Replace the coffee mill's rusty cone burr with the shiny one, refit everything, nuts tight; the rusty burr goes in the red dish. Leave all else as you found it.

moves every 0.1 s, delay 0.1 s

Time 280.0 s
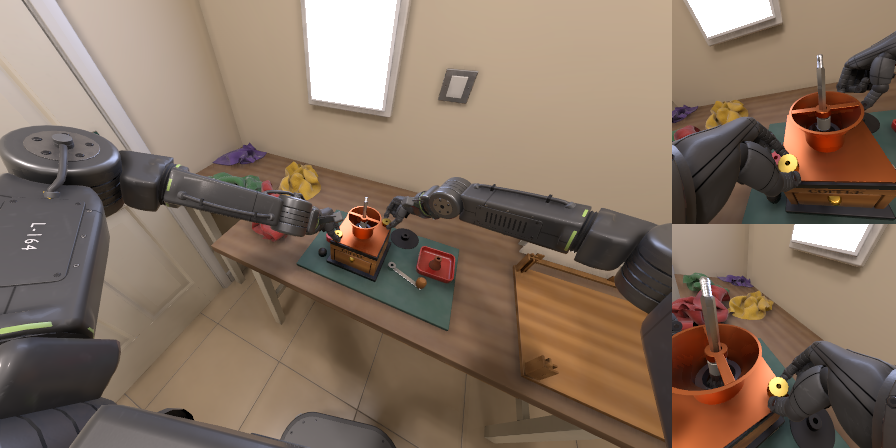C545 R537612365458591500503501600009t513524604i512556605m506536555r492534550l483533545e603554285 L501611353542591493485499401010t514476604i513444605m505463556r492466550l483467545e415539310

R500498498502535501500t502512497i502486496m500501499 L501498502501533498500t499488496i502513496e509485501
R500498499502518500500t501506499i501494499 L501498502501515498500t500495499i501506499l500500499e511486502
R500499500500499500500t501500500i500501500m500500501r500500501l500500501 L500499500501498499500t501500500i501500500m500500501r500500501l500500501
R501500501499480500500t501500500i500502500 L500500497500480500500t501500500i500498500
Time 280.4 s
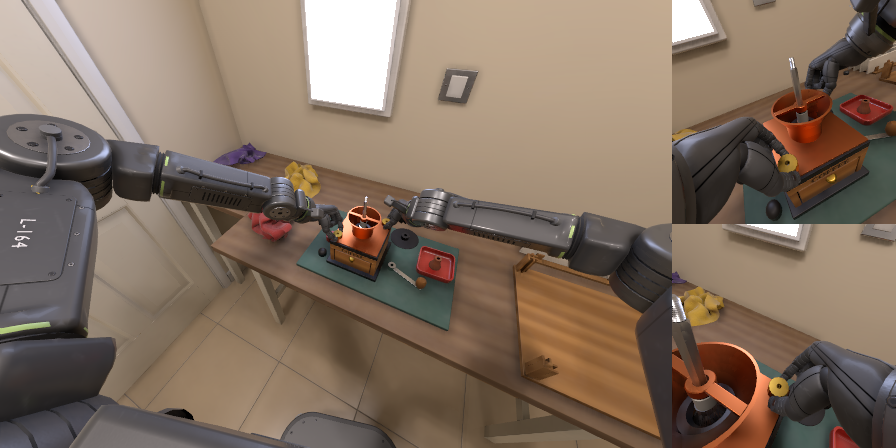C545 R537611365460590517538500593011t512523605i512556606m506537554r492534549l483533544e601555286 L501611353538590479452500412011t514477605i513444605m505463554r492466549l482466543e417535310

R501500501499464500500t501499500i500502500 L500500496500465500500t500500499i500498500
R500499502500456500500t500498500i500502500 L499499498501456500500t500502500i500498500
R500498503501454501500t499496500i500504500 L499497499502453499500t500504500i500497500
R500497505502455501500t499494500i500505500m500500503r500500502l500500502e490529506 L500497498502454499500t499506500i499496500m500500503r500500502l500500501e520514512
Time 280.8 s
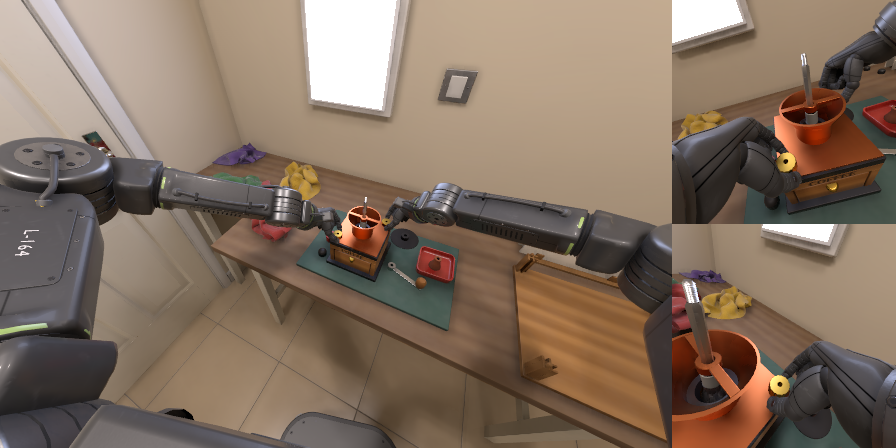C545 R537612365458591497498502600014t513522605i512559606m506537555r492534550l482533545e602554285 L501612353542590494490499401014t514478604i513440605m505463555r492466550l482466545e413545310

R499497504501453501500i500503500m500500505e479539512 L501498496501454499500i499498500m500500505r500500504e534504516
R499499502501451501500t500503500i500497500m499500507r499500505l500500505e466536519 L501499496501453500500t499498500i500501500m500500507r499500505l500501505e545495518
R497499499501455502500t500506500i500493500 L501499496501458500500t499495500i500505500e549487516
R497499498501463502500 L501499496501465501500e547479512
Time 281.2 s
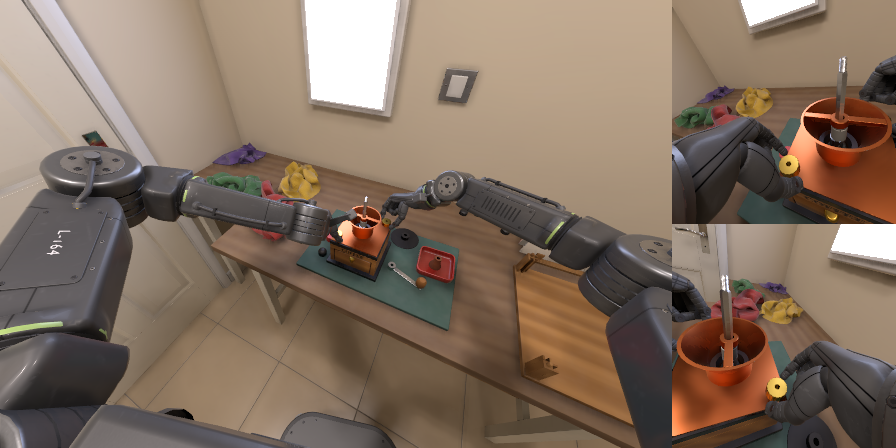C545 R537611366465590476446502584017t513519605i512561606m505536561r492534553l482532549e593565290 L501611353540590519543500410018t513481604i513438605m505464561r492466554l482467548e425545315

R497498498501477501500t500505500i501493500 L500499497500478501500t500496500i500505500r500500501e538481507
Rt500500499i501493500 L500500498t500501500i500505500e523484503
Rt500504499i501494499 Li500505500e512487500
R500499498500500500500t501510497i502489496m500500498r500500498l500501498 Lt500499500i500502500
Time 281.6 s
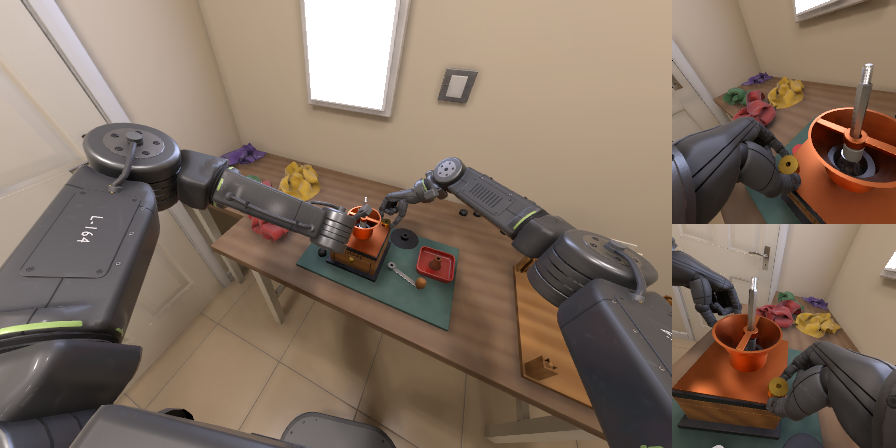C545 R537612366471590468426500567013t513521605i513556606m505536562r491534555l482532550e586566294 L501611353534590528564500423013t513479604i513443606m505464563r491466556l482467550e435539317

R500499497500507500500t501517495i502485494m500500497l501500498 L499499499500506500500t501492499i501507498m500500499r500500499e498492498
R501499497500515500500r500500497l501500498 L500499499500515500500t501488498i502510497m500500497r500500497l501500498
R502499497500529499500m500500497l501500498 L499499500500529500500e469504493
R503499497500542499500t502515496r500500498 L499499501500541500500t500489497i501512497m500500497e452512488
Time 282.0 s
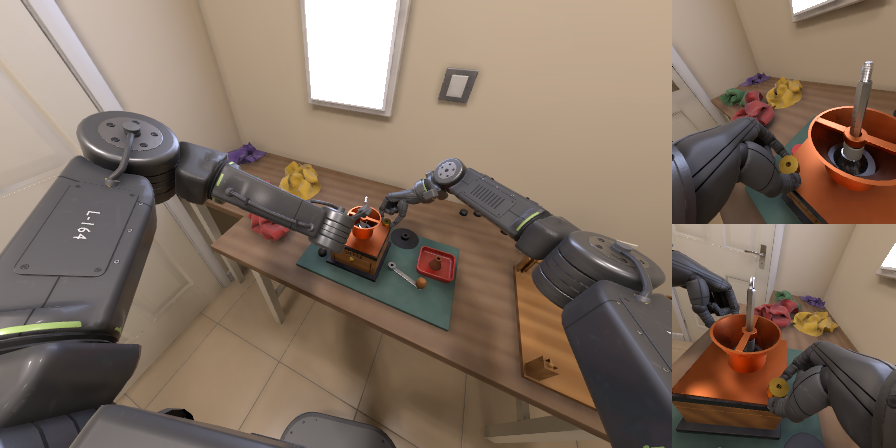C545 R537612366468590471433500575010t512523604i513555605m505537560r491534553l483533548e592566291 L501611353536590525556500417011t513477605i513444605m505463561r492466554l482467549e431537316

R502499496500549500500t503515496m500500497r500500498l500500498 L498499502500547500500t501488497i502514496m500500497r500500498l500500498
R501499495501549501500r500500498l500500498 L499499502501548500500t501487496i502515495r500500498
R501499494501548501500e514478491 L500499502500548500500t501486496i502516495m500500497r500500498l500500498e471502487
R500499494501548501500m500500498r500501498l500501498 L500500502500548500500r500500498l500499498e480500490
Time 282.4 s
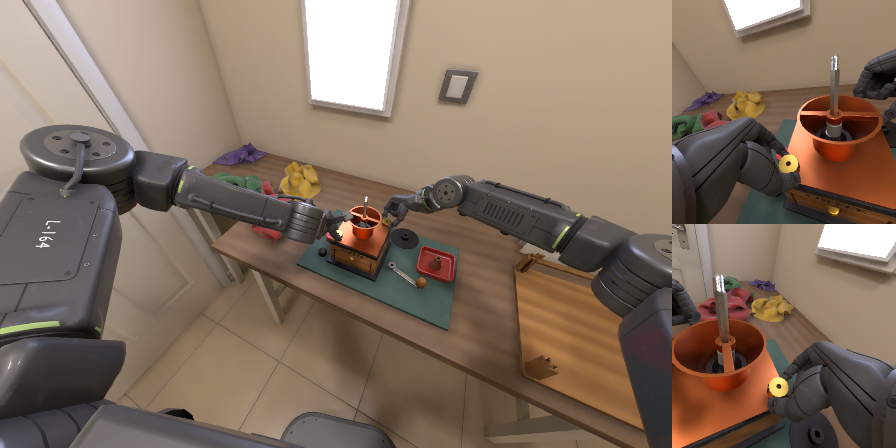C545 R537612366459591492483501598010t513523604i513554605m505537556r492534550l482533546e602556285 L501611353543590503506500400010t513476604i513444605m505463557r492466551l482467546e417539311

R500499496501547501500 L501500501500547500500m500500497r500500498e494490495
R500498497502540501500 L501499501500538499500r500500498l500499498e507484500
R500498498502529501500t502513496i503484495m500501498r500501498l500501499 L501498501501527498500
R500498499501517501500 L501498501501515498500t500488496i503516495m500499498r500499498l500499498
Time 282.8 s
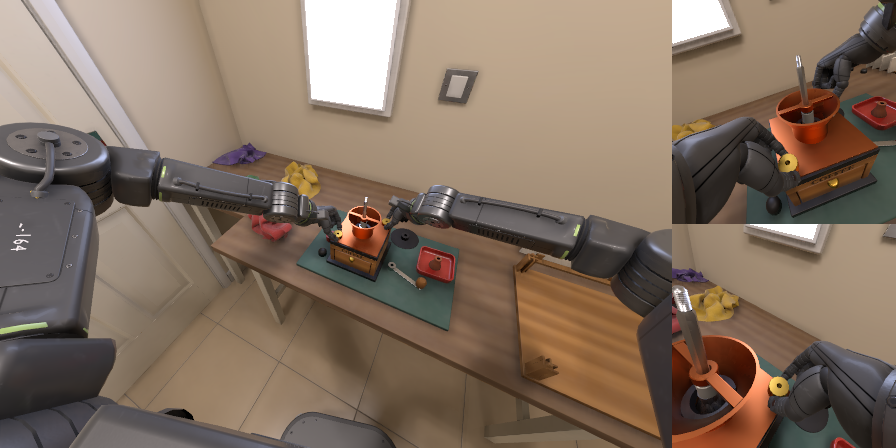C545 R537612365459590514533500594010t513523604i513555605m505537555r492535549l482534544e602558285 L501611353538590480456499410009t513476604i512444605m505463554r492466549l482466544e416536310

hold
hold
Rt503516496i501486496r500501499 Lt500485496r500499499
hold
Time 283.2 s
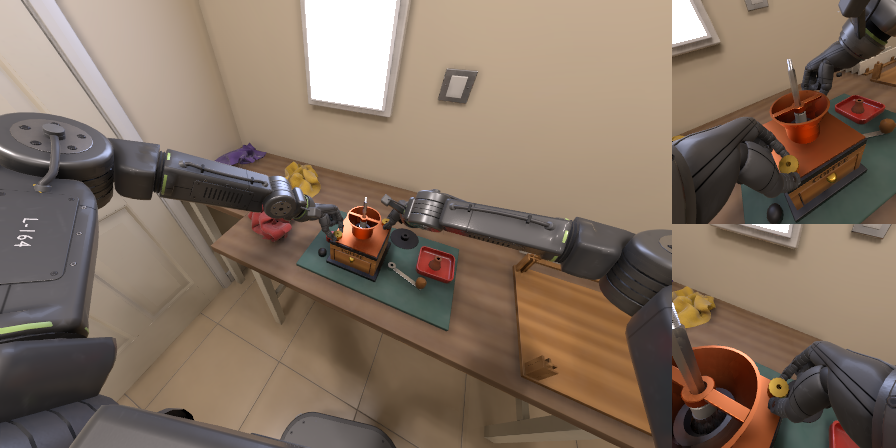C545 R537612365460590518542500591011t512522604i514554605m505538553r492535547l482535543e601558286 L501611354537590477448500415011t513477604i513445605m505462553r492465547l482465543e417535310

Rt503514496i501487496l500500499 Lt501486496i502513496
R501499499500495500500t501506499i501494499l500500499 L500499498500495501500t500494499i500506499e505496501
R501499500500487500500t500499500i501500500r500499500l500500501 L500500497500488501500t500501500i500499500r500501500
R501499500500474500500t500499500i501501500l500500501 L500500495500476501500t500501500
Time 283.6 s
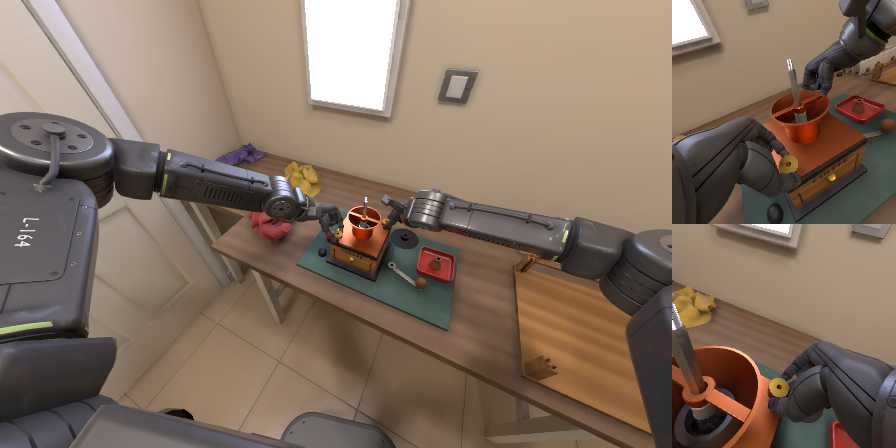C545 R537612365460590517540500592012t512522604i512555606m505538553r492536547l481535543e601558286 L501611354538590478450500413012t513478605i513444605m505462552r492465547l482465543e417534310

R500500501500461500500t500499500i501501500 L499500495500463500500t500502500i500499500
R500499502500454500500t499498500i500502500 L498499498501454499500t500503500i500499500
R500498503501453500500t499496500i500502500 L498497499502451499500t500505500i500498500
R500497504501453500500t500495500i500504499m500499504r500499503l501499502 L500497498502452499500t500505500i500496500m500501504r500500503l500501503e522515513
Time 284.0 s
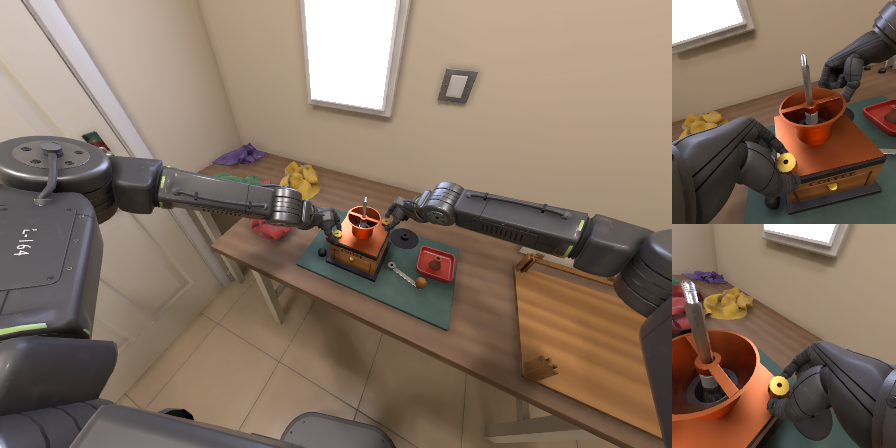C545 R537612365457590497496502600015t512520605i513558606m505538553r492535547l481535543e602557285 L501611353542590495490499400015t512480604i513441606m505462552r492466547l482465543e413545310

R499498503501452501500m500499506 L501498496501452499500m500500505r500501503e537504517
R497498501501451502500t501505500i499496500m500499508r500499508l501498506 L502500495501452500500t500496500i499504500m500501509r500500508l501502507e549495519
R496498499501456503500i500496500m500500506 L502500495500458500500t501494500i500506500e550486516
R496499499501465502500i500496500 L501500496500467501500t500494500i500507500e547480511
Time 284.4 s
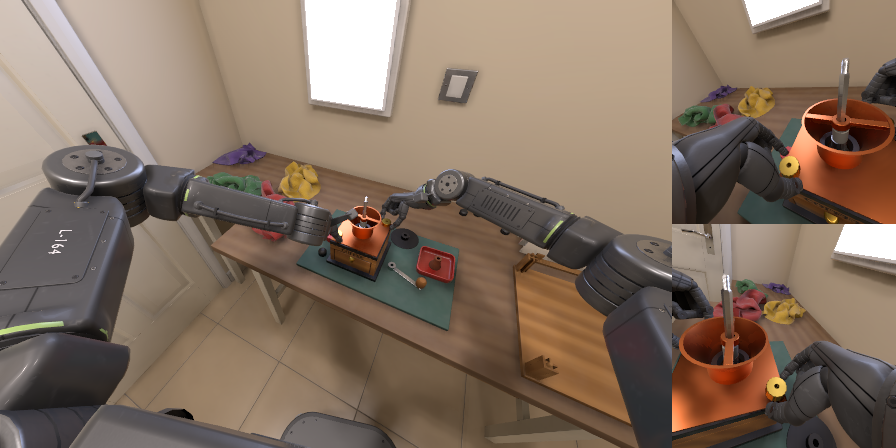C545 R537612366465590475444501583016t512519605i513559605m505536560r492534553l482533548e592565291 L501611353539590520545500411017t512481605i512440606m505464560r492467553l482467548e426545316

R498499498501479501500t500505500i500494500 L500500497500480501500t500495500i500507500l500500501e533482506
Rt500500499i500495500 Lt500500499i500503500e520485502
Rt500501500i500499500 Lt501494499i501508498r500500499e511488500
R500500498500501499500t501506498i501494498m500500499 L499500498500501501500t502488497i502513496m500500498r500500497l500500498
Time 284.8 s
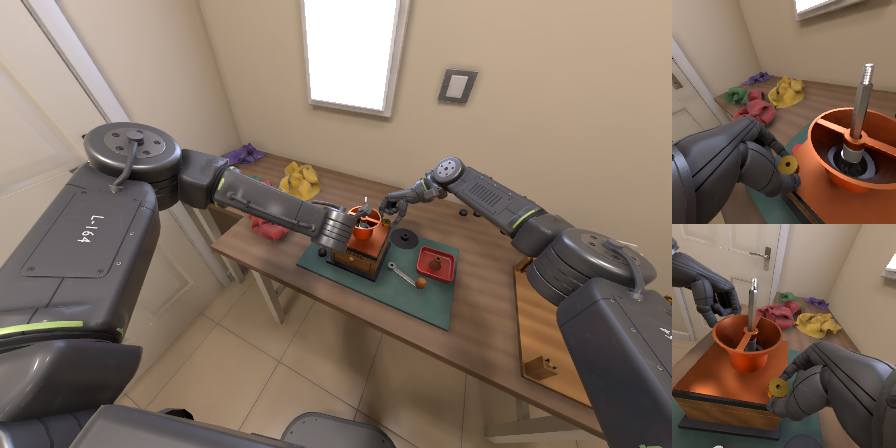C545 R537611366470590468426500567012t513521604i513556606m505536562r492534555l482532550e586566294 L501611353534590528565500424012t512479604i513444606m505464562r492466556l482467550e435539317

R500499498500508499500t501512497i502489496m500500497r500500498l500500498 L499499499500508501500t502484496i502516494m500500497e496493498
R501499497500518499500t501516496i502485495l501500498 L499499499500518500500l501500498
R502499497500533499500m500500497r500500497 L499499500500531500500m500500497r500500498l501500498e464505492
R502499496501544500500m500500497l501501498 L499499501500543500500r500500498e450511487
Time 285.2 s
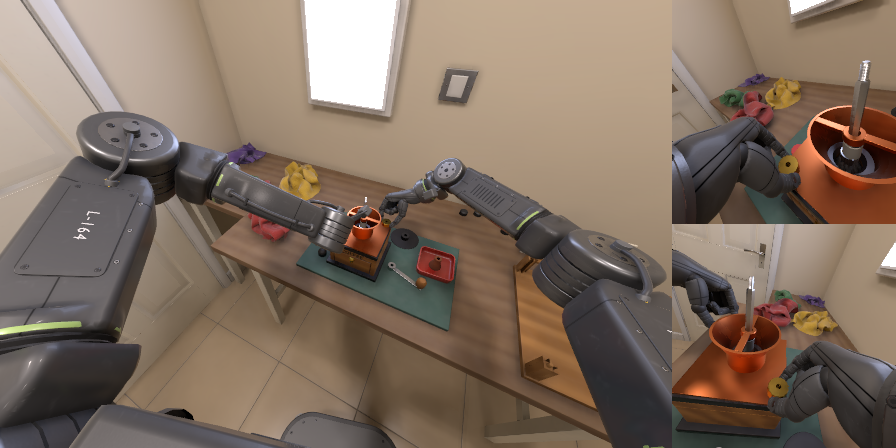C545 R537612366468590471435501576010t512523604i513555605m505537560r492534554l482532548e592565290 L501611353536590524555500416010t513477604i513446605m505464559r492466553l483467548e430537315

R502499496501549500500r500500498 L499499502500547500500t500486496m500500497r500500498l500500498
R501499495501547501500m500500497r500500498l500500498 L499499502500547500500
R500499494500546502500e511479493 L499499502500546500500m500500497r500500498l500500498e471502487
R500500494500547502500i502487496m500500498r500500498l500500498 L500500501500548500500e482500491
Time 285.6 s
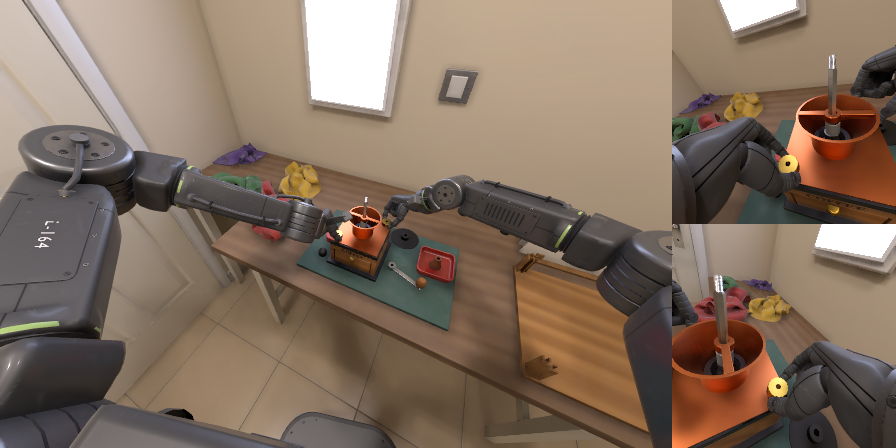C545 R538612366459591493484501599010t513523604i513555605m505537556r492534551l483533546e602555285 L502611353543590501504500400010t514477604i512445605m505464556r492466551l482467546e417539311

R499499496501546501500t501514496m500500498r500500498 L500500501500546499500e497490496
R500498497502539501500 L500499501500538498500t499487496m500499498r499499498l500499499e507485500
R500498499502526501500t501508498i501491498 L501498502501523498500t499493498i502510497m500500499r500500499
R500499500501507500500t500502500i500499500m500500501r500500501l500500501 L501498500501505499500t500499500i500503500m500500501r500500501l500500501
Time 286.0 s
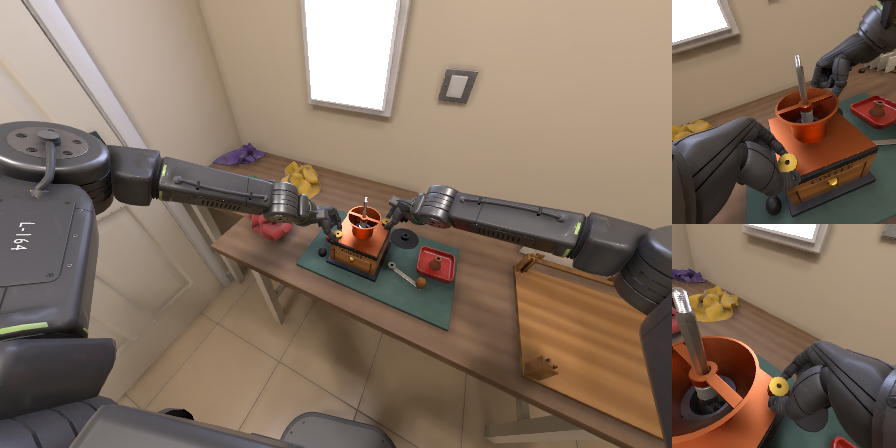C545 R537611365459590514533500594010t512524604i513556605m505537554r492534549l482533545e602556286 L501611353538590480455499411010t514476604i512444605m505463554r492466548l482467544e416536310

R500499501500488500500t501500500i500501500 L500499498500487500500t500501500i500499500l500501501
R500500501499469500500t501500500i500502500 L499500496500470500500t500501500m500500501r500500501
R501500501499458500500t501499500i500502500 L499500497501459500500t500502500i500499500
R501499503501454500500t500498500i500503500 L499498499502454499500t500503500i500499500
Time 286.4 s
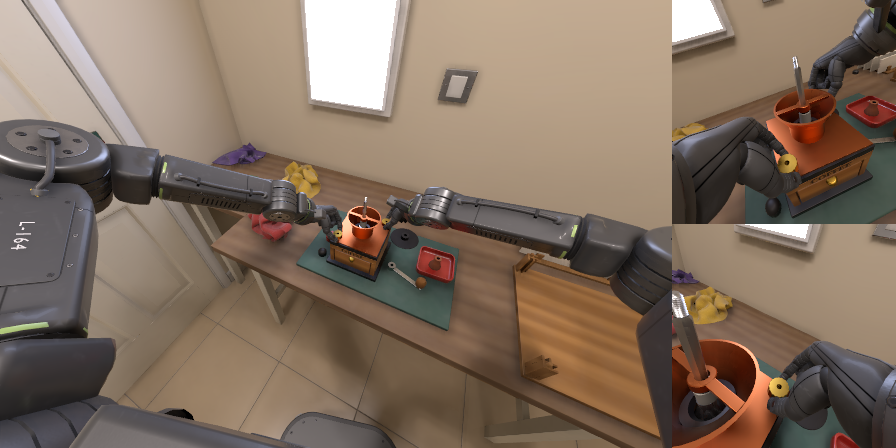C545 R537612365458590506517501599012t513522605i513558605m505537555r492534550l482533545e602555285 L501612353540590486470498405013t514478604i512441606m505463555r492466550l482467545e413542309

R501497504502455501500t499493500i500505500m500500502r500500501l500500501 L499497498502453499500t500505500i500497500m500500502r500500502l500500501e514518510
R499497504502455501500t499495500m500500505r500500502 L500497497502453499500i500496499m500500505l500500502e530508515
R498498503501452501500i500502500m500500505l500500501 L501498496501452500500t499503500i500497500m500500505l500500503e541500518
R497498501501453502500t500507500i500495500m500500505r500500504l500500504 L502499496501455500500t499495500i500506500m500500506r500500505l500500504e550492518
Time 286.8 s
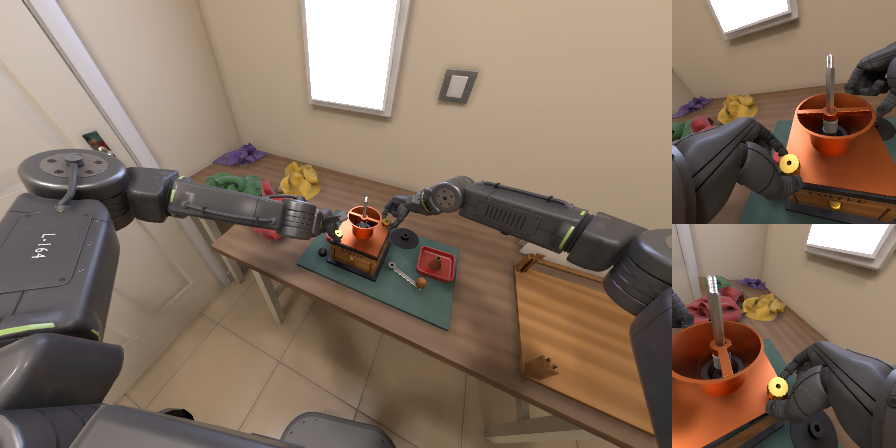C545 R538612366461591484465501593020t512517605i513563605m505536558r492533552l482533546e598561288 L501611353542590511525500403019t514482604i512438605m505464558r492466551l482467546e420546314

R497499499501459502500t500507500 L502500496500462500500t499495500i500505500e549483514
R497498498501471501500t500506500i500495500 L501500497501472501500i500506500m500500502e542479509
R498499498501484500500t500500499i500495500 L500499498500484501500t500496500i501506500e528482504
Ri500495500 L499499498t500498499i500503499e516486501
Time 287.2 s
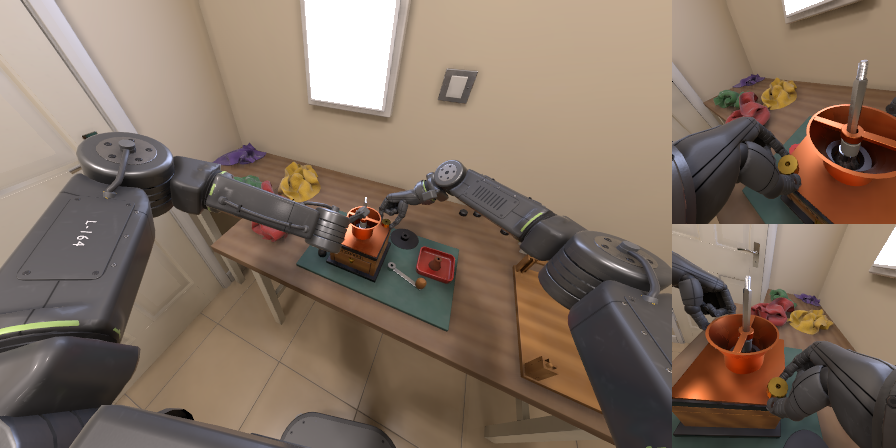C545 R537612366470590468428500569013t513522605i513557606m505536562r492533555l482533550e586566294 L501611353534590528562500422013t513479604i512442606m506464562r492466556l482467550e434540317

Rt500502499i500499499 Lt500493498i501508497m500500499r500500498l501500499e508488499
R500499498500504500500t501509498i501494498l500500499 L499499499500504500500t501487497i502513496m500500497l501500498
R501499497500512500500t501514497i501489497m500500497r500500498l500500498 L500499499500512500500t501485496i502513496r500500497
R502499498500524499500t501517496i502486496l501500498 L499499500500523500500i502513496m500500497l501500498
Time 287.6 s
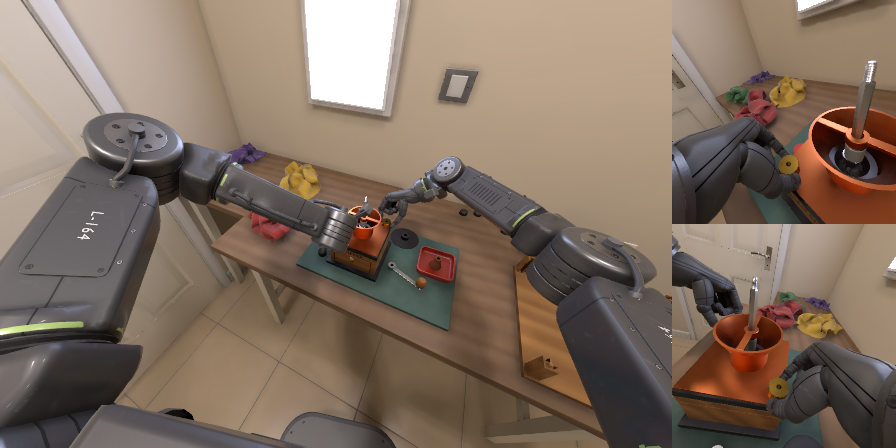C545 R537611366470590468427500569011t513522604i513556605m505536562r492533555l482533550e588565293 L501611353534590527563500422011t513477604i513444605m506464561r492466554l482467549e434537316

R502499497500538499500t500511498i501490498r500500497l501501498 L499499501500536500500t501486496i502514496m500500497r500500498l500500498e457508490
R502499496500546499500t501509498i501492498m500500497l501501498 L498499502500545500500r500500498l500500498
R501499496501548501500t501511497i501491497r500500498l500500498e528463483 L498499502501548500500m500500497r500500498l500500498
R500500495501546501500t502513497i501489497m500500497r500500498l500500498e516466490 L499499502501546500500e466502486
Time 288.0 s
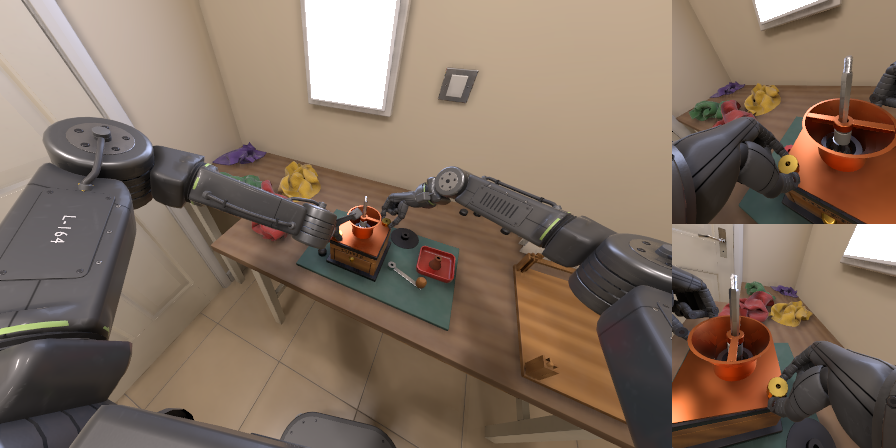C545 R537611366462591483463501593010t512523604i513555605m505537558r492533552l483534547e600558287 L501611353542590511526500403010t513477604i512444605m506464557r492466552l482467546e420539313

R500500494500546502500t502515496i501488496m500500497r500500498l500500498e507480495 L500500502500546500500m500500497r499500498l500499498e475503489
R499500495500548501500t502516496r499500498 L500500501499548500500e487498493
R499498497501544501500t502514496i502486496m500500498r499500498l500500498 L500499501500543499500r500500498e500487497
R499498498502535501500t502512497i502487496 L501498501501533498500t501489497i502513496m500499499e509485501
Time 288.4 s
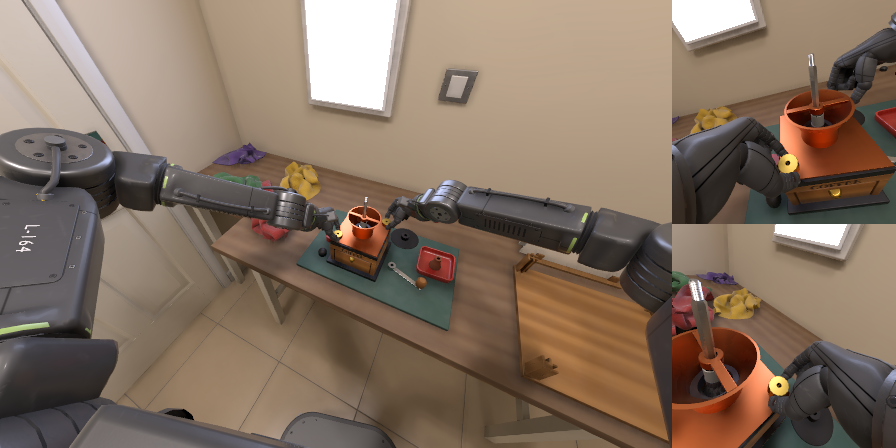C545 R537612365458591506517502599009t512524604i512556605m506537555r492533550l482534545e602554285 L501611353540591486470498404010t513476604i512443605m506464554r491466549l482466544e415538310

R500498499502518501500t501505499i501494499l500500499 L501498502501515499500t500496499i501507499e512485502
R501499500501500500500t501500500i500501500m500500501r501500501l500500501 L501499500500498499500t500501500i500501500m500500501r500500501
R501500501500481500500t501500500i500502500 L500500497500481500500t500501500i500499500m500501501
R501500502499465499500t501499500i500502500 L499500496500466500500t500501500i500498500
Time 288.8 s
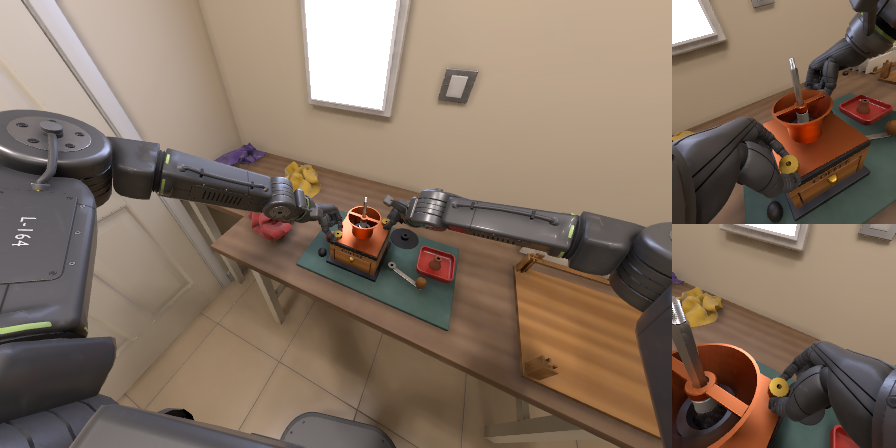C545 R537611365459590515534500594012t512522605i513557605m506537554r492533549l482534544e602555286 L501611353539590480455499410012t513478604i512443605m506463554r492466549l482466544e415536310

R500500502499457500500t500499500i500502500 L499499497501457500500t500502500i500498500
R500498504501456500500t500497500i500504500 L499497499502454499500t500504500i500497500
R500497504502457501500t499494500i500505500m500500503r500500502l500500501 L500497498502456499500e518514511
R500497504501455501500i500503500m500500505l500500503e482539510 L501498497501455499500t500503500m500500503r500500502l500500501e531505515
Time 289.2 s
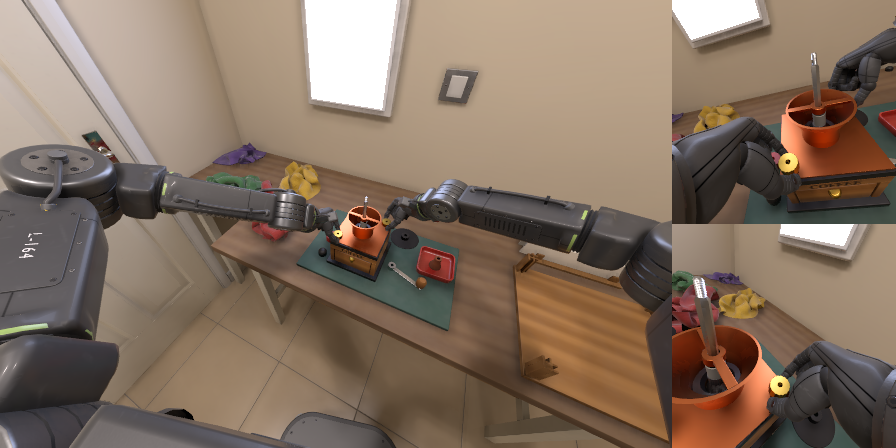C545 R537612366458591493487502599015t513520605i513561605m506537555r492533550l482534545e601556286 L501611353543590500502499400016t513480604i512439605m506464554r492466550l482466544e415546311

R499498502501452501500t500499500i500499500m500500507r499500504l501499504e469539517 L501499496501453500500t500500501i501501500m500500507r500500503l500501505e543498517
R497499500500454502500t500506500i500495500r499501504l500499504 L501500495500456500500t500496500i501506500m499500507r500500505l500501506e549490517
R497499499501461502500i500495500 L501500496500463501500t500495500i500506500e548481513
R497499498501474501500t500506500i500494500 L500499497501475501500t500495500i500505500e539480508
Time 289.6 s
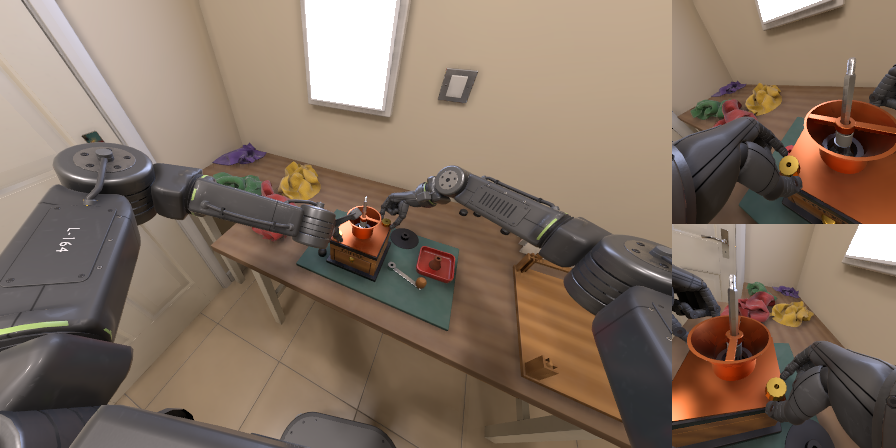C545 R537612366467590472438501579015t512520605i513560605m506536562r492534554l482533549e590566292 L501611353538590522551499414014t513480605i513441606m505464561r492467554l482467549e428544316

Rt500500499i500494500r500500501 Lt500496500i500506500e526482503
Rt500499500i500494500 L500499498t500501500i500506500
Rt501506499i501495499 Lt501496499i500505499e508491500
R500499498500505500500t501511498i502490497m500500498r500500498l501500498 L500500499499505500500t501489497i501510496m500499498r500500498l500500498
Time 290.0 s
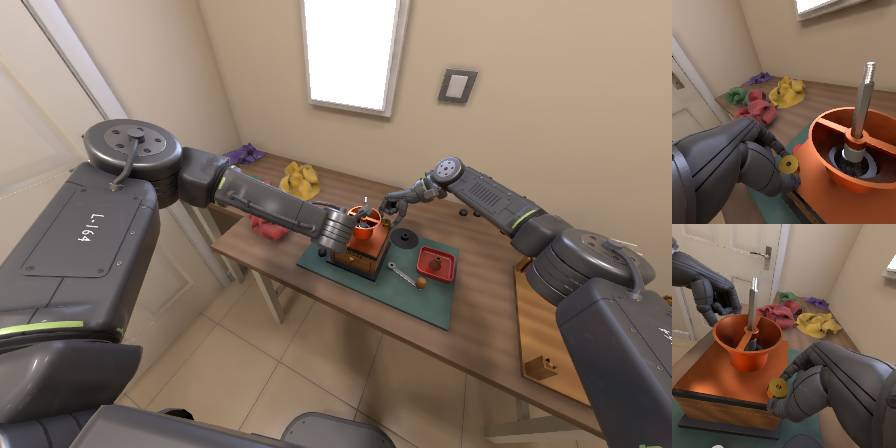C545 R537611366471590468426500567013t512521605i512556606m506536562r492534555l482533550e586566294 L501611353533590529565501424012t512479605i513445606m505464562r492466555l482467550e435538317

R501499497500513500500t501510498i502492497m500500497 L500499499499513500500t502483495i502515494m501500497l501500498
R502500497500527500500t501507498i501494498r500500497 L499499500500526500500r500500497
R502499496500540499500m500500497l500500498 L498499501500539500500m500500497l501500498e457510489
R501499495500548500500t502508498i501492498m500500497r500500498 L498499502500547500500r500500498
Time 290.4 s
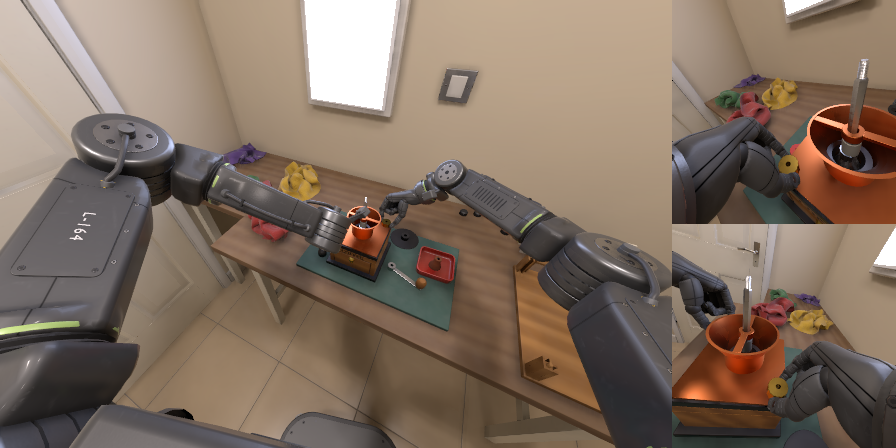C545 R537612366466590474440501580011t512522604i513555605m506537560r492534553l482533548e595565289 L501611353538590521549500413010t513477604i513445605m506464559r492466552l483467548e427538315

R500499495501549501500t502507499i501493499r500500498l500500498 L499499502500548500500m500500497r500500498l500500498
R499499494501547502500t502509498i501491498m500500497r500500498l501501498e515473491 L499499502501547500500e469501486
R498500494500547502500t503511497i501490497r500500498e506487496 L500499502500548500500i503515495m500500497r500500498l500500498e477502489
R498499495501548501500t503513497i501488496m500500497r500500498l500501498e498500501 L500500501499548500500e492493494
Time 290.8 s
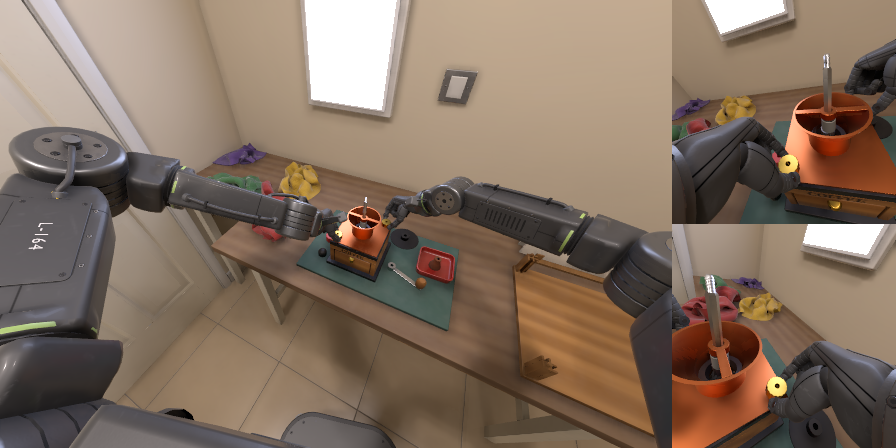C545 R538612366458591496493501600010t511523604i513555605m506537556r492534551l482533545e603556285 L501611353542590497495500400010t513476604i513445605m506464556r492467550l482467546e415539310

R498498497501542501500i502486496r500501498 L501499501500540499500e505485499
R498498499502532500500t504513497i502485495m500501498 L501498501501529498500t500487496m500499498r499499498l500499499e511484502
R499498499501519500500r500501499l500501499 L501497501502517498500
R499499500t506514496r500501499
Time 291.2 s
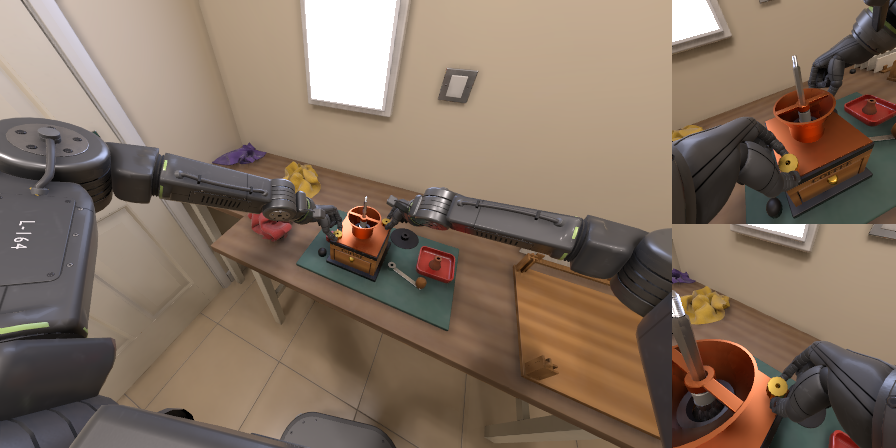C545 R537612365460590516537500593010t510524604i513555605m506537553r492535548l482534544e601557286 L501611353538590479452499412010t514476604i513445605m505463553r492466548l482467544e416535310

R499499500500504500500t507514496i502487496
Lt499485496r500499499l500499499
hold
hold
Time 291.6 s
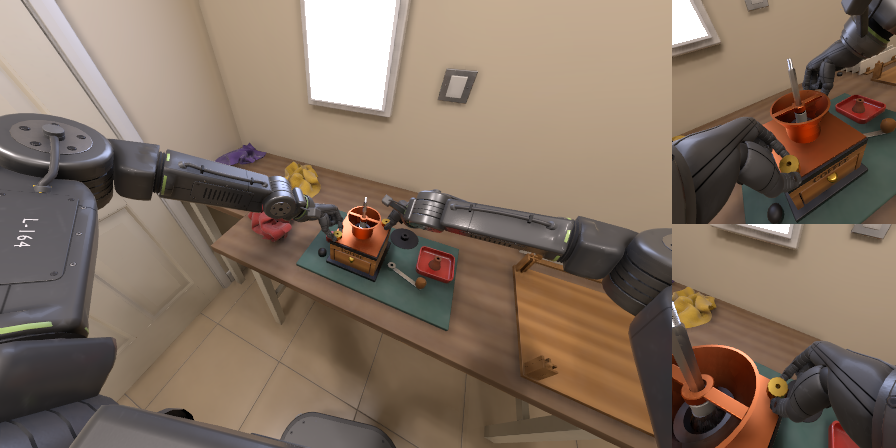C545 R537612365460590518542500591010t510524604i513555605m506538553r492535548l482535543e601557286 L501611354537590478448500414011t514477604i513446605m505462553r491465547l482465543e416535310

Rt508514496r499501499
hold
L500498498500500500500
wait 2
R498499501500493500500t505507498i501493498 L499499497500493500500t499492498i501507498e503496500
R497499502500484499500t500501500i500500501 L499500496499485500500t501500500i500501500
R497499502499471499500t500499500i500501500 L499500495499472500500t500501500i500499500
